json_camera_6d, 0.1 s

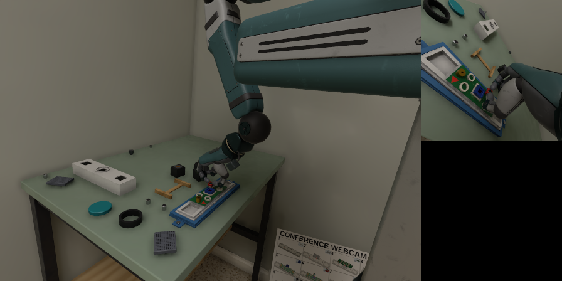R 2 132 639, 1 89 45, -83 -25 51, 2, tips 18 33 106, 19 58 108, 7 44 65. Base. Camera 1133, 8 -96 -26
{"arm": {"position": [0.002, 0.132, 0.639], "rotation": [-0.564, 0.375, -0.736, -0.826, -0.247, 0.507], "gripper": 0.002, "thumb": [0.018, 0.033, 0.106], "index": [0.019, 0.058, 0.108], "middle": [0.007, 0.044, 0.065]}, "base": [0.000, 0.000, 0.000]}

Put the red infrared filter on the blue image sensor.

{"arm": {"position": [-0.001, 0.137, 0.625], "rotation": [-0.540, 0.376, -0.753, -0.842, -0.245, 0.481], "gripper": 0.000, "thumb": [0.018, 0.036, 0.105], "index": [0.019, 0.054, 0.106], "middle": [0.007, 0.044, 0.065]}, "base": [0.000, 0.000, 0.000]}
